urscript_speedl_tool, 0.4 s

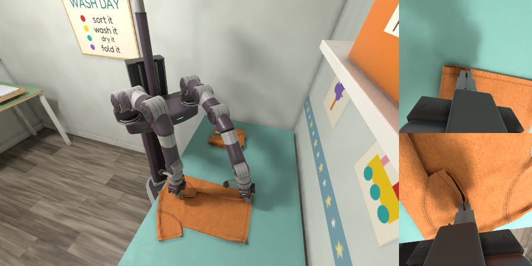R -114 857 550, 0 100 0, -31 0 -95, 4. L 250 858 522, 29 95 -9, -31 1 -95, 3. Base. Camera 1662, 0 63 78, 100 0 0

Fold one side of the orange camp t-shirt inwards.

speedl(in_tool([-0.001, 0.003, 0.000, 0.01, -0.01, -0.01]), a=5) # right
rq_move(180) # right
speedl(in_tool([0.000, 0.006, 0.000, 0.00, 0.00, 0.00]), a=5) # left
rq_move(179) # left
set_base([0.000, 0.000, 0.000])
